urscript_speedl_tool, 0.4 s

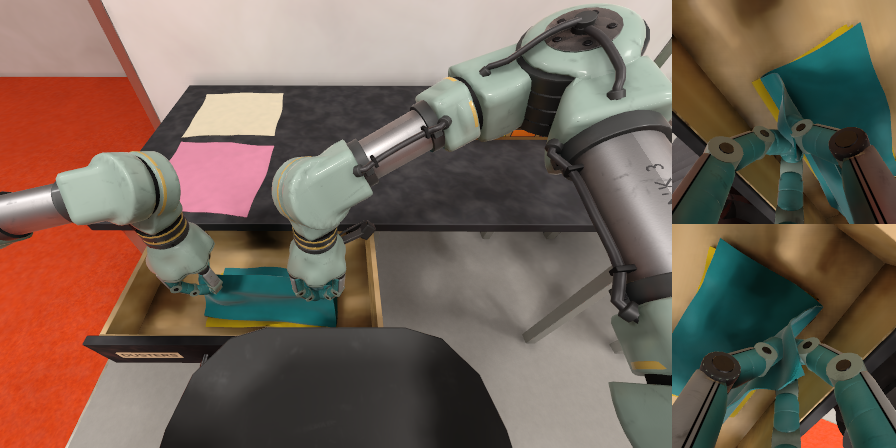R -29 468 252, -1 100 0, 0 0 -100, 0, tips 0 -7 148, 4 3 147, -5 6 148. L -234 466 259, 0 100 0, 1 0 100, 1, tips 0 6 147, -6 -5 141, -12 1 148. Base. Head 0 49. Camera 1260, 0 75 66, 100 0 0

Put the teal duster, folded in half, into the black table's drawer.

speedl(in_tool([0.002, -0.055, 0.052, 0.00, 0.00, 0.00]), a=5) # right
rq_move(180) # right
set_thumb([0.000, 0.000, 0.000]) # right
set_index([0.000, 0.000, 0.000]) # right
set_middle([0.000, 0.000, 0.000]) # right
speedl(in_tool([-0.001, 0.060, 0.054, 0.00, 0.00, 0.00]), a=5) # left
rq_move(189) # left
set_thumb([0.000, 0.000, 0.000]) # left
set_index([0.000, 0.000, 0.000]) # left
set_middle([0.000, 0.000, 0.000]) # left
set_base([0.000, 0.000, 0.000])
set_head([0.00, 0.00])
